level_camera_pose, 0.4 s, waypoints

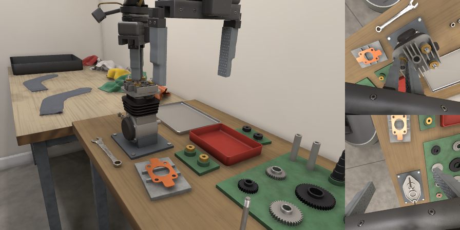R 35 73 356, 0 100 0, 84 0 55, 110. L -83 131 595, 0 100 0, 18 0 98, 12. Base. Camera 339, 1 37 93, 100 -3 0
R509518339500600500584500555110 L479533399500600500518500598012 B500500500

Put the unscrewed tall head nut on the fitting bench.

L479529400500600500522500598000
